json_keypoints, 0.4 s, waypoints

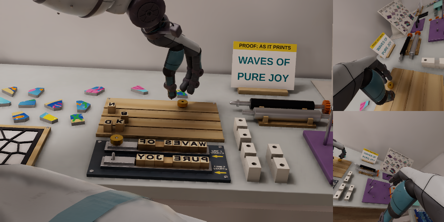R 773 -387 313, 0 0 -100, 100 0 0, 119, tips 21 -14 152, 30 130 154, 6 130 155. L 976 52 68, -1 -1 -100, -93 36 0, 33, tips 22 -31 153, 34 -85 155, 9 -85 155. Camera 26 -273 502, 84 32 -45, 37 -93 5
{"right": {"points": [773.0, -387.0, 433.2, 703.6, -386.9, 313.2, 842.6, -386.9, 313.3], "thumb": [21.3, -13.6, 151.9], "index": [30.0, 129.6, 153.6], "middle": [5.7, 130.3, 154.5]}, "left": {"points": [976.6, 52.8, 187.5, 951.1, 61.9, 67.6, 1000.9, 42.4, 67.4], "thumb": [21.5, -31.0, 153.5], "index": [33.7, -84.7, 154.6], "middle": [9.1, -85.1, 154.8]}}

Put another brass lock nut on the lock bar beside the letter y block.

{"right": {"points": [773.7, -385.8, 433.2, 704.3, -385.8, 313.2, 843.3, -385.7, 313.3], "thumb": [21.2, -13.5, 151.9]}, "left": {"points": [997.1, 50.7, 167.3, 972.2, 59.1, 47.2, 1023.0, 41.8, 47.5], "thumb": [21.4, -31.2, 153.5], "index": [33.8, -85.3, 154.7], "middle": [9.2, -85.0, 154.8]}}
